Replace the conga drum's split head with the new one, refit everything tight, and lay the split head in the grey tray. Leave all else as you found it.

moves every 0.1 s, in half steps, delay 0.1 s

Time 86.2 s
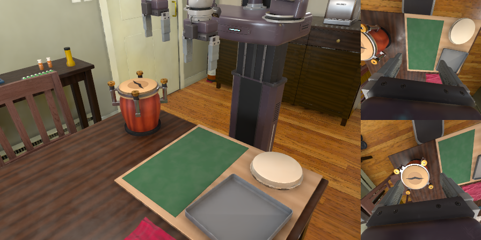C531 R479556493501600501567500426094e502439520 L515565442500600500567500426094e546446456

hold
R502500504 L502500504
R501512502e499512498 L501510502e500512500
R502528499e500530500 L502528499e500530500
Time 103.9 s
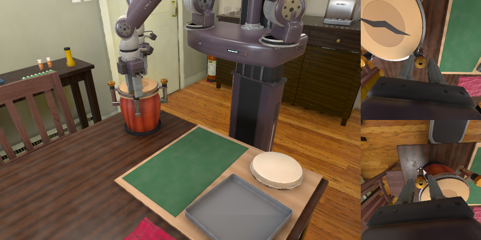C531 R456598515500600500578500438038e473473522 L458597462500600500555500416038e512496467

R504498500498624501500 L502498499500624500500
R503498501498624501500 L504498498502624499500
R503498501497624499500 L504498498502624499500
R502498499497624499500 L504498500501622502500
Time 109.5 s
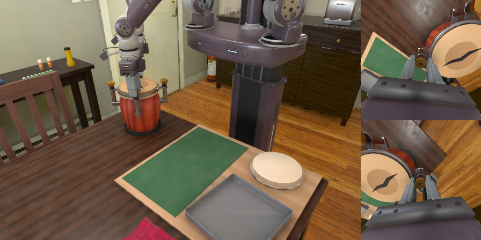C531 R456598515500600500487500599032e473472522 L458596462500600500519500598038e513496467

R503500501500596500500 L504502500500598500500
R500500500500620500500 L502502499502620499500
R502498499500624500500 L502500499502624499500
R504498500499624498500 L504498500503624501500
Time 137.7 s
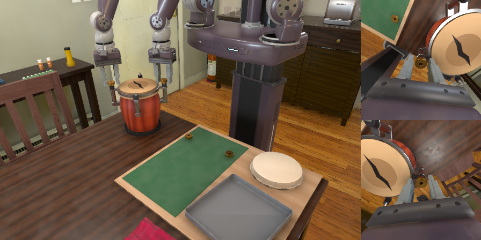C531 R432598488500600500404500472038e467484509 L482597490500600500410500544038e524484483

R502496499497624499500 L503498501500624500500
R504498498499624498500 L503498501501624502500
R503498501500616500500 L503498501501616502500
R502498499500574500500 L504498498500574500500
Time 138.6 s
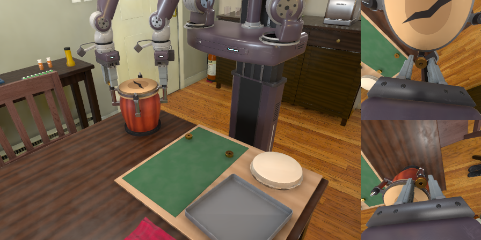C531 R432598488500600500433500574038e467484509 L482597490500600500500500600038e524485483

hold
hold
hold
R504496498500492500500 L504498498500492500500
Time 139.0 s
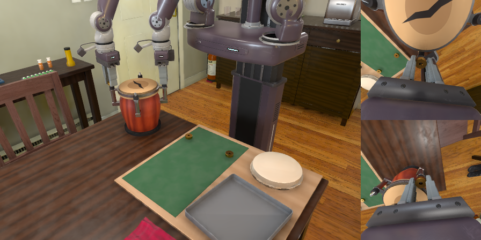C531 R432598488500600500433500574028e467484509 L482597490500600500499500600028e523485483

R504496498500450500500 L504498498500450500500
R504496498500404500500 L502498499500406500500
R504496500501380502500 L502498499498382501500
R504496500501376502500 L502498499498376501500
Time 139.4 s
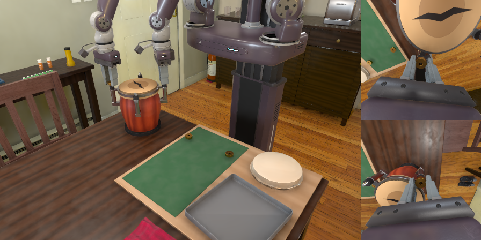C531 R431598488500600500412500547028e467484509 L482597490500600500466500594028e524484483

R504496500503376501500 L502498499498374501500
R504496500503374501500 L502498499498374501500
R504496500501374502500 L502498499497376499500
R504496500501376502500 L502498499499376498500
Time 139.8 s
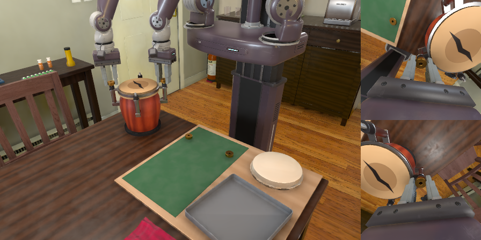C531 R431598488500600500408500460028e467484509 L482597490500600501405499532028e524484483

R504496500501376502500 L502498499499374498500
R504496500501376502500 L502498499499374498500
R504496500501374502500 L502498499499376498500
R504496500501376502500 L502498499499376498500
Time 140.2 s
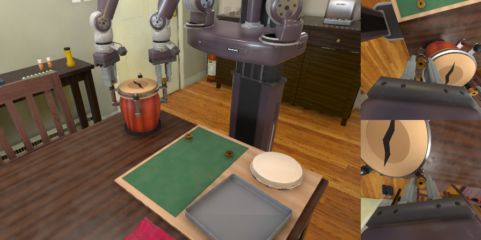C531 R431598488500600500463500407028e467484509 L482597490499600500411500455028e524484483

R504496500503376501500 L502498499499376498500
R505496502503374501500 L502498499500376500500
R505496502503374501500 L502498499500374500500
R505496502503376501500 L502498499500374500500
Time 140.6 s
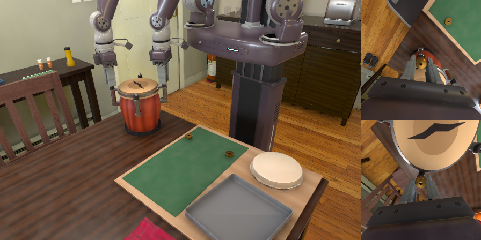C531 R431598488500600500559499419028e467484509 L482597490500600500490500401028e524484483

R504496500502376504500 L502498499498376501500
R504496500502374504500 L502498499498374501500
R504496500502374504500 L502498499499376498500
R504496500502376504500 L502498499499376498500
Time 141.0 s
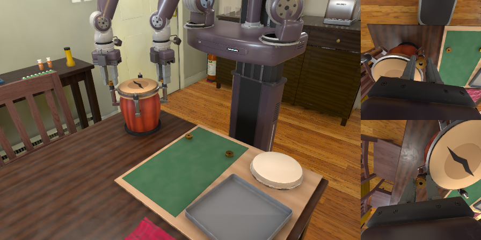C531 R431598488501600499600499496028e467484509 L482597490500600500572501431028e524484483

R503496501502376504500 L502498499497376499500
R503496501502374504500 L502498499497376499500
R503496501502374504500 L502498499497374499500
R503496501502376504500 L502498499499374498500
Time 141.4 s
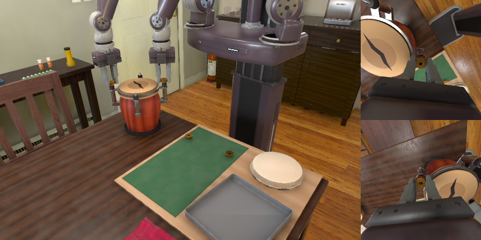C531 R432598488501600500565500576028e467484509 L482597490500600500599500513028e524484483

R503496501501376502500 L502498499499374498500
R503496501501384502500 L504498498499384498500
R503496501501424502500 L504498498500426500500
L504498498500470500500
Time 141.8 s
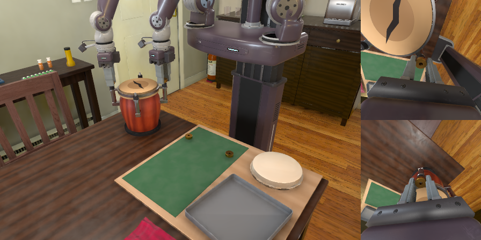C531 R432598488500600500483500599028e467484509 L482597490500600500553500585028e524484483

hold
hold
R504496498500504500510 L502498499500506500510
R504496498500516500500 L502498499500516500500
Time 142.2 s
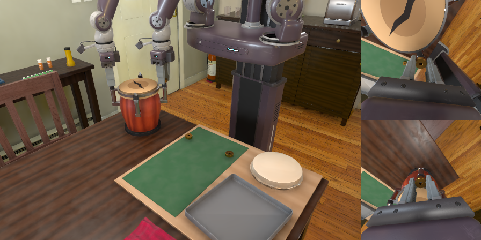C531 R432598488500600500471500596028e468484509 L482597490500600500541500591028e524484483

R503498501500552500500 L504498500500552500500
R503498501500588500500 L504500500500590500500
R503498501500608500500 L503500501500608500500
R502498499500612500500 L503498501500612500500
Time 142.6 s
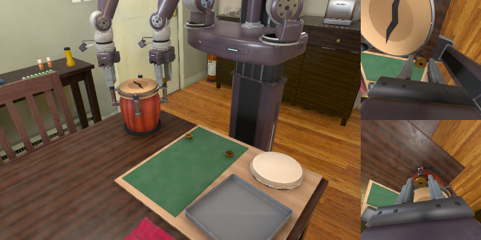C531 R432598488500600500495500600038e467484509 L482597490500600500563500578038e524484483

R502498499498612501500 L503498501500612500500
R504498498498612501500 L504498498502612499500
R504498500500612500500 L504498498502612499500
R503498501499612498500 L502498499501612502500
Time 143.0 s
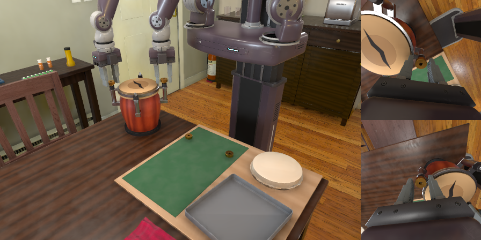C531 R432598488500600500575501566038e468484509 L482597490500600500600500499038e524484483

R503498501499612498500 L503498501501612502500
R503498501500612500500 L503498501500612500500
R502498499500612500500 L503498501500612500500
R502496499498612501500 L502498499500612500500
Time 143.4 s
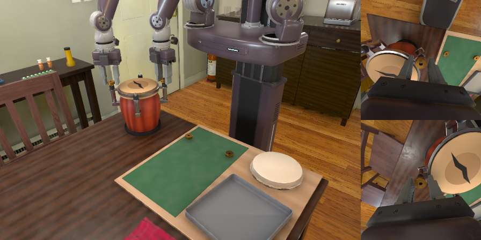C531 R432598488500600500600500491038e468484509 L482597490500600500568500427038e524484483

R502498499498612501500 L504498498500612500500
R504498500497612499500 L504498498500612500500
R504498500499612498500 L503498501502612499500
R503498501499604498500 L503498501502604499500
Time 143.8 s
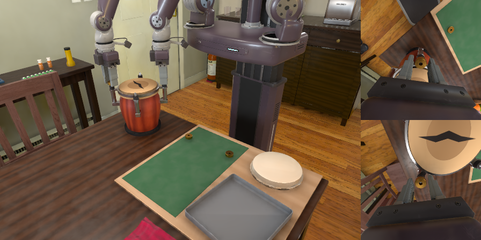C531 R431598488499600500570500428038e468484509 L482597490500600500504500400038e524484483

R502498499500568500500 L502498499500568500500
hold
hold
R504498500500500500500 L504498500500500500500
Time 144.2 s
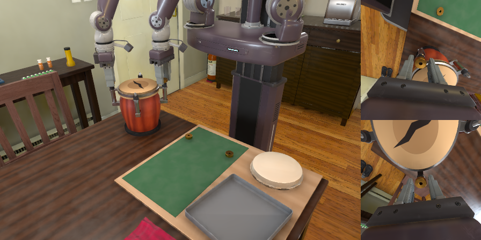C531 R431598488500600500517500401038e468484509 L482597490500600500446500416038e524484483

hold
hold
R502496499500500500462 L503500501501500502462
hold
R503498501 L502498499
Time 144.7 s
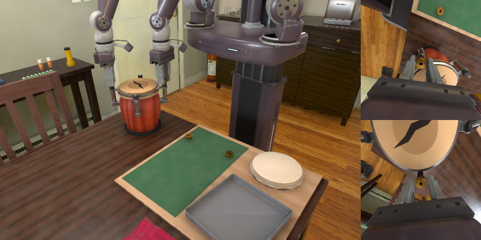C531 R432597488500600500516500401028e468484509 L482597490500600500446500416028e524484483

hold
R503498501500492500500 L502498499500492500500
R503498501501452502500 L502498499500452500500
R503496501501408502500 L502496499500408500500
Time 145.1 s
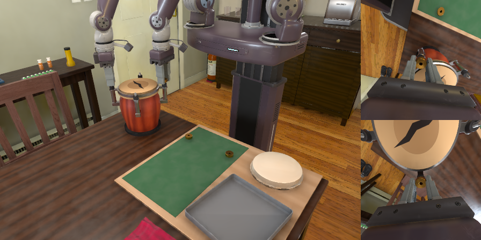C531 R432597488500600500518500402028e468484509 L482597490500600500448500415028e524484483

R503496501501386502500 L502496499500386500500
R503494501501382502500 L502494499498382501500
R504494500501382502500 L503494501497380499500
R504494500501388502500 L503494501500388500500
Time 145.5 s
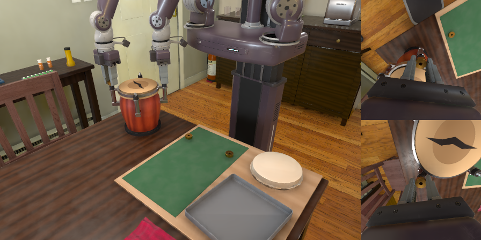C531 R431597488500600500580500439028e468484510 L482597490500600500519500402028e524484483

R503496501503428501500 L504496500500428500500
R503496501503472501500
L503498501500496500500
hold
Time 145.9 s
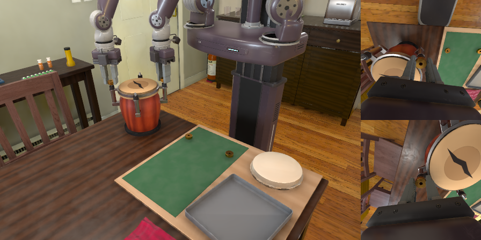C531 R432597488500600500599500489028e468484509 L482596490500600500566500425028e524484483

R502496499 L502496499
R504486498 L504486498
R507472497 L506474495
R523460488500504500500 L531466475500498500500
R543458474499510498500 L558466450500496500500
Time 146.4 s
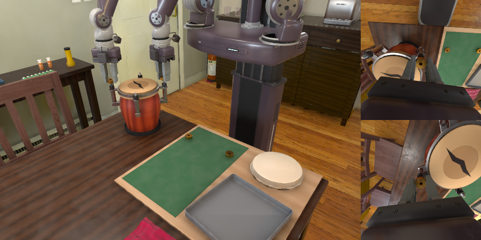C531 R432594488499600500599501488028e469482510 L482594490500600500566500425028e525482483

R571470457499514498500 L581478422500494500500
R593486447500518500500 L594492401500492500500
R604496443500520500500 L596504391499492498500
R609500445499520498500 L593510390499492498500
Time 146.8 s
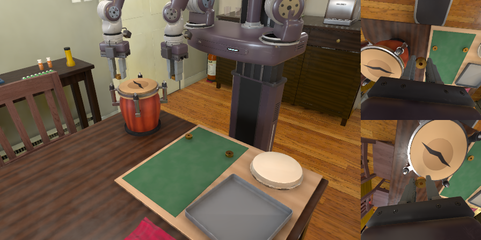C531 R444589480499600501598501479028e478476506 L497589475499600501569501428028e534473474

R610500448497520497500 L590516392497492499500
R615502448497520499500 L586522393497492499500
R618510449499520498500 L582532395497494499500
R618526451499520498500 L579542397497494499500
